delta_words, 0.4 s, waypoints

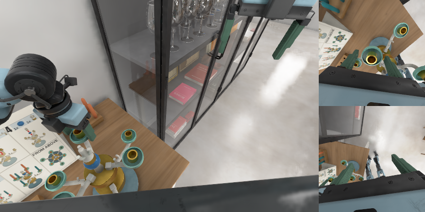R 209 165 317, 1 100 0, 97 -1 -25, 110. L -241 381 221, 0 100 -1, 97 -1 -25, 75. Base. Camera 667, 0 75 66, 100 0 0

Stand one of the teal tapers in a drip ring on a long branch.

L left 1 up 22 tipaway 0
